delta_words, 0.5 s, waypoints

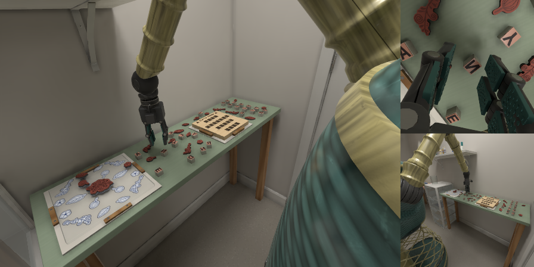R -197 377 624, -1 100 3, 100 1 3, 40. Base. Camera 453, -4 51 86, 100 8 0

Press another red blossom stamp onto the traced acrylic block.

R right 163 up 9 away 114 tipnear 1 cw 1 B500500500
